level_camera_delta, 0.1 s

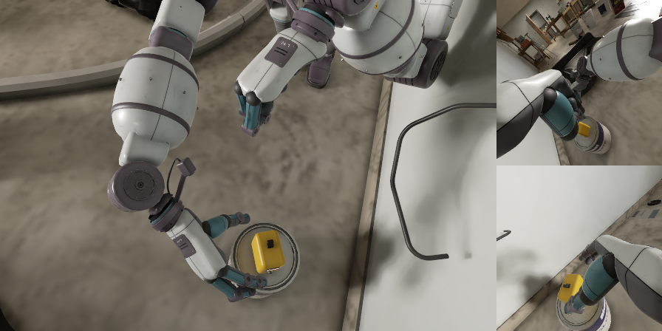R 60 570 123, 77 62 18, 21 2 -98, 108, tips 21 -6 153, 30 122 155, 6 122 155. L 55 404 310, -1 99 -14, 66 11 75, 0, tips 30 -54 100, 26 -60 154, 8 -55 93. Camera 885, 9 87 49, 99 -10 0

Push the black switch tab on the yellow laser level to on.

R477473495500500500501t500500500i500500500m500500500 L500500500t500499500i500500500m500500500
